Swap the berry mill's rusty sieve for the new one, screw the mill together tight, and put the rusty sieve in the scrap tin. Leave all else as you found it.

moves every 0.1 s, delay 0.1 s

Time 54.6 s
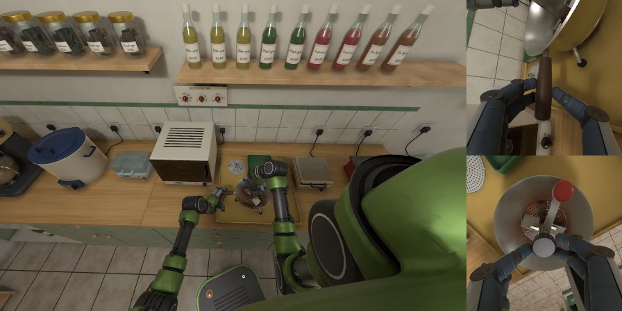C552 R524700354500600499573499432031t500474644i512524646m488521646e545663258 L485715354552544574499586450017t500518645i512482646m488485646e445662237

R499499500502535500500t500497501
R499499499501512500500t500502500i500499500m500499500
R500499499500485500500t500517495i500489496m500490496
R500499498500460500500t500529488i500480492m500480492
R500498498500442500500t500533484i500474488m500476489
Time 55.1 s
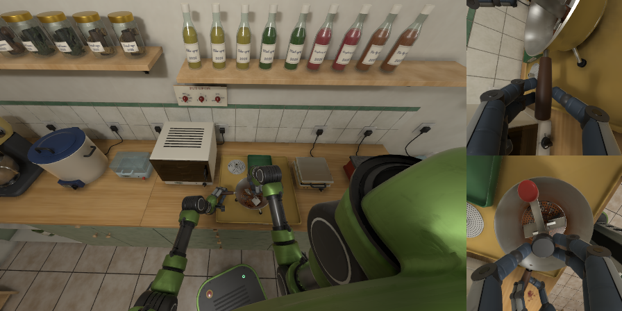C552 R524700354500600500553500415025t500476644i512520646m488517645e545663256 L485715354552544574499586450017t500518645i512482646m488485646e445662237

R499497498501433500500t500531485
R499495499501429501500t500531485i500473488m500477490
R499494499501428501500
R499494499500441501500
R498494499500463501500
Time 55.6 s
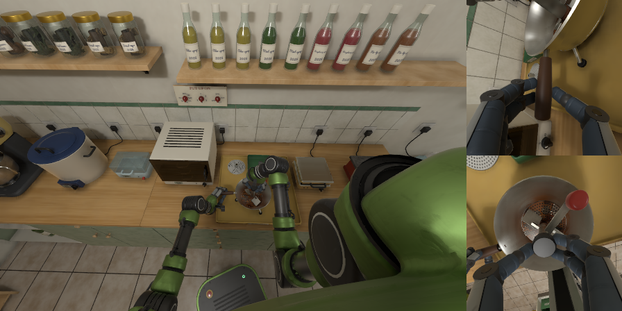C552 R524700353501600500600499495023t500478643i512520646m488516645e544663269 L485715354552544574498586450017t500517645i512482646m488485646e444662236

hold
hold
hold
hold
R499498499500494501500t500523490i500478491m500482492
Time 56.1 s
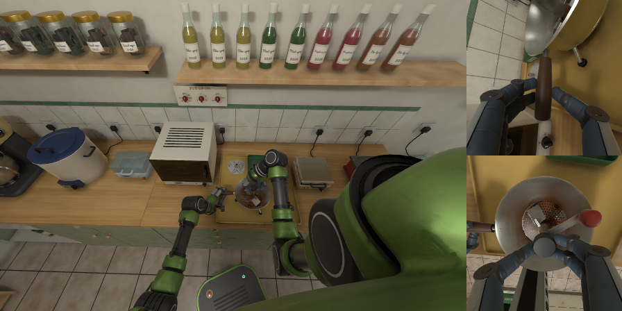C552 R524699353500600500598500518023t500479643i512520646m488516645e544663272 L485715353552544574499586450017t500517645i512482646m488485646e444662236

R499500500500492501500t500508498i500492498m500493498
R499500500500512500500t500499500i500501500m500501500
R499499500500539500500t500498500i500502500m500502500
R499499499500559500500t500497500i500503500m500502500
R500499499500568501500i500503500m500502500
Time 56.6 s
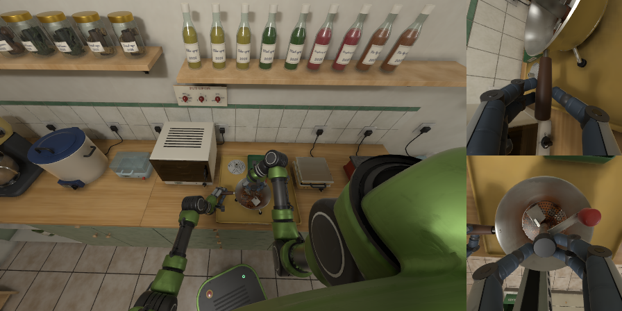C552 R524700354501600500600499497028t500476644i512522646m488520646e544663267 L485715353552544574499586450017t500517645i512482646m488485646e445662236

R500499499501570501500t500498500
R500499499501569501500t500501501i500496500
R499499499501560501500
R499499500502546500500t500502501i500495500
R499499500502523500500t500504499i500496499m500496499
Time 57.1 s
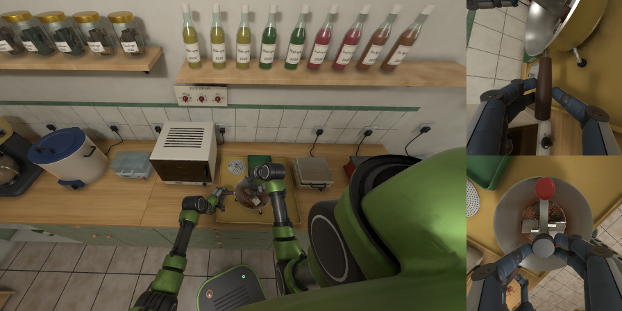C552 R524700354500600499554499416030t500474645i512521647m488521646e546663256 L485715354552544574499586450017t500518645i512482646m488485646e445662237

R500499499501500500500t500516494i500487495m500487496
R500498498500472500500t500525489i500480492m500480492
R500498498500450500500t500522491i500482493m500483494
R499496498500436500500t500522491i500481493m500483494
R499495499501431500500
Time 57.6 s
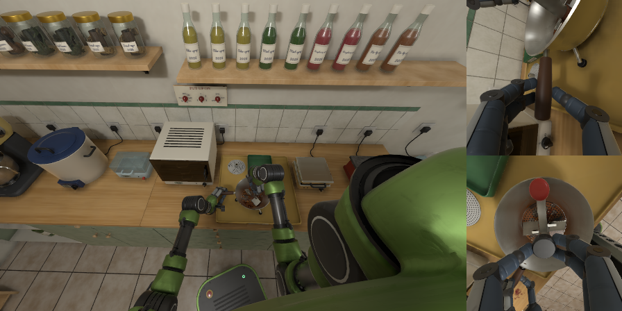C552 R524700353500600499572499431024t500478644i512519646m488517645e545663259 L485715354552544574498586450017t500517645i512483646m488485646e445662237

R499495499501429501500
R499494499501433501500t500525489i500479491m500480492
R498494499501452501500t500528487i500476490m500478490
R499497499500474501500t500530485i500473488m500475488
R499498499
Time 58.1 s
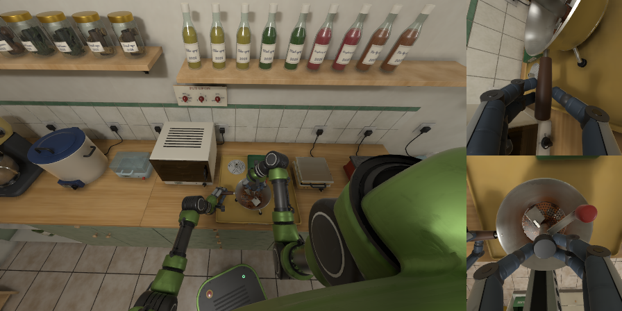C552 R524699353500600501599500514023t500479643i512520646m488518646e544663272 L485715353552544574498586450017t500517645i512483646m488485646e444662236

Rt500529486
Rm500474488
hold
R499497499500503500500 Lt500494498i500506498m500503499
R499493499500508500500 Lt500501500i500501500m500501500
R499488498500513499500 Lt500502500i500498500m500498500
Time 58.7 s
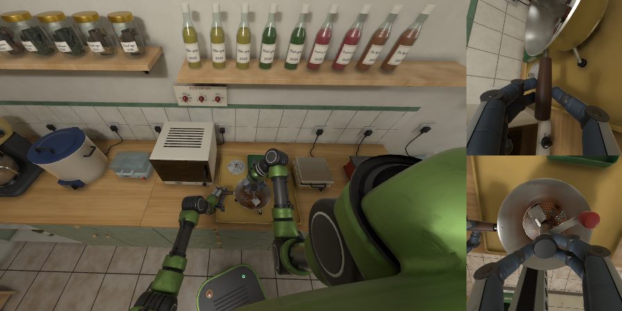C552 R524698353499600500598501518023t500479643i512520646m488518646e544663272 L485715354552544574498586450017t500518645i512482646m488485646e444662236

R500483498500519499500 Lt500502500i500497500m500497500
R506482496500521499500t500524490i500477491m500478491 Lt500503500i500496500m500496500
R517484494500521500500t500519493i500480493m500482493 Lt500508500i500492500m500491500
R532490490500518500500 L498498497t500513500i500489500m500487500
R547496486500515500500 L496496494t500510500m500488500
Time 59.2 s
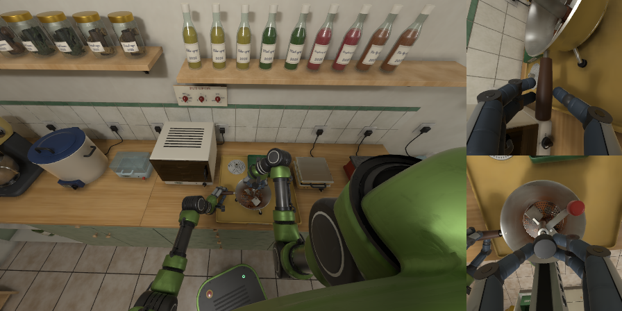C552 R527692353500600500600500491023t500479644i512520646m488518646e545663268 L485715354552544574498587450030t500524645i512477646m488479646e445662237

R558500482500513499500 L493494488
R564502480500512499500t500522491i500479492m500480492 L490490484i500497500
R562509480500510499500t500525489i500477490m500478490 L490487482499499499500
R556519482500508499500t500528487i500474489m500475489 L494484483498496497500
R547532485500505499500t500529486i500473488m500474488 L501480486496492494500
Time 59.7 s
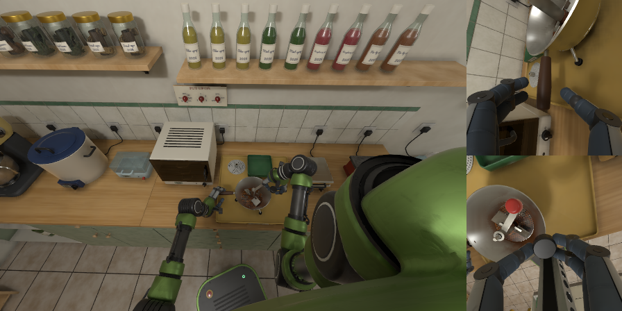C552 R551693346500600500596500473023t500479644i512520646m488518646e544663262 L482711349551544574499586449047t500532645i512469646m488469646e443663230

R538546488500503499500 L510477491494488491500
R531555490 L516475495492485489500
R525559492 L520475496491483488500
R518557493 L521476496490483488500
R510554495 L521477496490484488500
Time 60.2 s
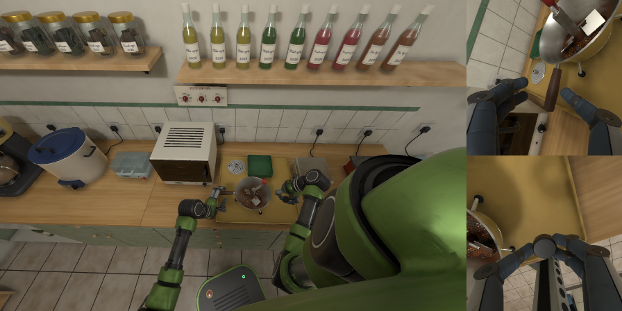C552 R566714342500600500595500469023t500479644i512519646m488518646e542663261 L487702346542545578521579443047t500532645i512469646m488469646e443663227

R504547497 L521479496489484488500
R501539498 L521481496488484488500
R500529499 L521483497487485488500
R500519499 L521485497487485488500
R500511499t500515494i500486495m500486495 L521487497487485489500
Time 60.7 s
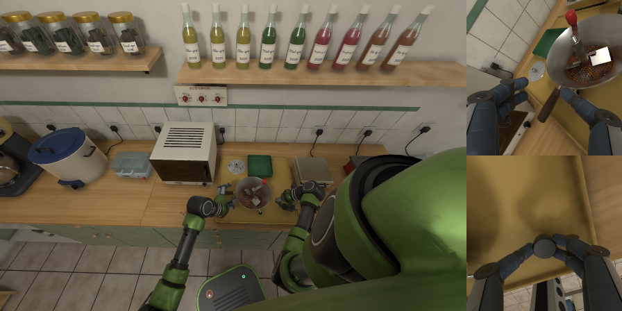C552 R568732341500600500595500469023t500479644i512519646m488518646e543663262 L496694345532553579548563439047t500532645i512469646m488469646e445663230

R499506498t500500501i500499500m500499500 L521489497486486489500
R499503498t500499500i500501500m500501500 L521491497485486489500
Rt500498500i500503500m500503500 L520492497485487489500
Rt500498499i500504500m500504500 L521494497485487490500
Rt500492500i500510500m500511500 L520496497484487490500
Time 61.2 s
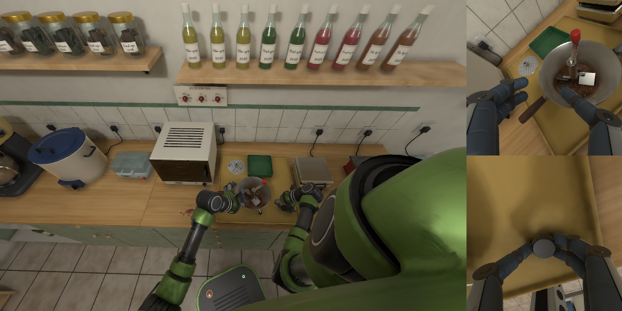C552 R568735341500600500595500469028t500475644i512522646m488520646e543663262 L505690344525564572570540440047t500532645i512469646m488469646e448662236

Rt500489501i500511500m500511500 L521498498483488490500
Rt500493501i500507500 L520500497483488490500
Rt500498501 L520502497483489491500
Rm500502501 L520504497482489491500
L518505498483490492500
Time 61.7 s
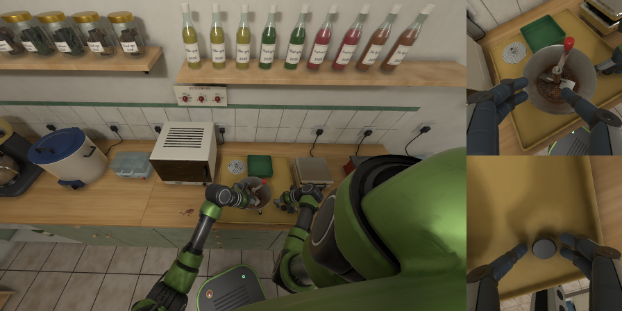C552 R568735341500600500595500469047t500467645i512531647m488531646e543663262 L514690343523578559584515448047t500532645i512469646m488469646e452660243

L515504499486492493500
L510503499491494495500
L505501499495497498500
L501501498498499499500
hold
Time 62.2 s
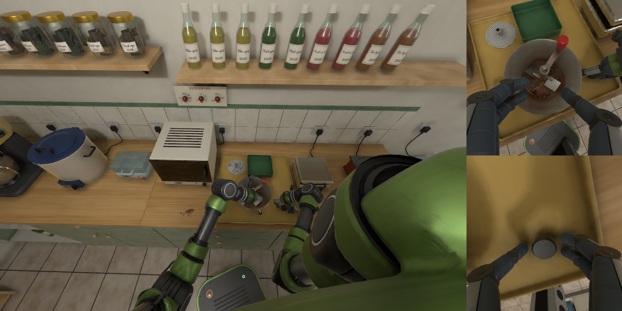C552 R568735341500600500595500469047t500468645i512531647m488532647e543663262 L519692343524585548589500455047t500532645i512469646m488469646e454659247

L499499498
hold
L500500499t500497500i500503500m500503500
R500497499 L501505502t500495500
R500494499 L503511506t500497500
